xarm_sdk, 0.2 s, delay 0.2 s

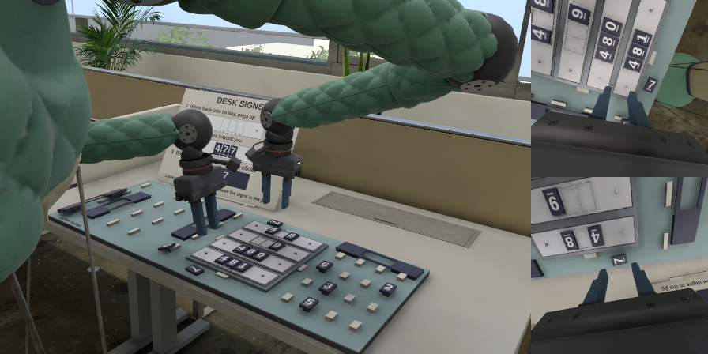R 700 -366 78, 0 0 -100, 44 90 0, 42. L 519 -233 82, -9 -18 -98, -90 44 0, 30. Camera -483 -436 560, 94 8 -34, 9 -100 3
right.set_servo_cartesian([700.3, -366.0, 78.0, -179.8, -0.2, 154.0])
right.set_gripper_position(324)
left.set_servo_cartesian([519.2, -233.0, 81.9, -179.9, -11.5, -116.4])
left.set_gripper_position(231)

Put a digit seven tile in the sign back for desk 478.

right.set_servo_cartesian([699.1, -366.8, 75.5, -179.9, -0.2, 154.0])
left.set_servo_cartesian([531.7, -133.1, 79.8, -180.3, -21.4, -113.0])
